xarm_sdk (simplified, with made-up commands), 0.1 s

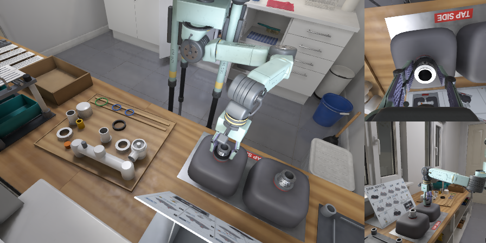R 651 224 120, 0 0 -100, 30 95 0, 54. Base. Camera 1087 167 659, -68 -15 -72, -29 95 7
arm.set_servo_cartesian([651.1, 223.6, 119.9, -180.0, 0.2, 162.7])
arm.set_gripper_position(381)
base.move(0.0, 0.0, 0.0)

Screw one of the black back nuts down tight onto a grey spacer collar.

arm.set_servo_cartesian([651.9, 223.2, 120.0, -180.0, 0.2, 134.7])
arm.set_gripper_position(311)
base.move(0.0, 0.2, 0.0)
